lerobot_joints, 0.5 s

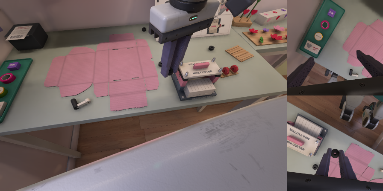R joints 102 48 -77 121 -71 104 -114, 354 -181 131, 1 1 -100, -17 98 1, 23. L joints 126 33 -117 60 -61 101 -128, 550 300 218, 0 0 -100, 50 -87 0, 128. Torso joints 233. Base. Head -19 57. Camera 136 -23 389, 51 -18 -84, -33 -94 0
{"right_j1.pos": 102.4, "right_j2.pos": 48.3, "right_j3.pos": -77.2, "right_j4.pos": 121.3, "right_j5.pos": -71.4, "right_j6.pos": 103.5, "right_j7.pos": -113.8, "right_grip.pos": 18, "left_j1.pos": 126.5, "left_j2.pos": 33.0, "left_j3.pos": -116.8, "left_j4.pos": 59.8, "left_j5.pos": -61.5, "left_j6.pos": 100.8, "left_j7.pos": -127.8, "left_grip.pos": 100, "t1.pos": 233.4, "forward.pos": 0.0, "left.pos": 0.0, "turn_left.pos": 0.0, "pan.pos": -19.5, "tilt.pos": 57.0}

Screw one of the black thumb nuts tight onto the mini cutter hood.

{"right_j1.pos": 103.8, "right_j2.pos": 60.3, "right_j3.pos": -78.6, "right_j4.pos": 123.4, "right_j5.pos": -70.7, "right_j6.pos": 105.7, "right_j7.pos": -147.8, "right_grip.pos": 1, "left_j1.pos": 126.5, "left_j2.pos": 33.0, "left_j3.pos": -116.8, "left_j4.pos": 59.9, "left_j5.pos": -61.5, "left_j6.pos": 100.8, "left_j7.pos": -127.7, "left_grip.pos": 100, "t1.pos": 233.4, "forward.pos": 0.0, "left.pos": 0.0, "turn_left.pos": 0.0, "pan.pos": -19.4, "tilt.pos": 57.0}
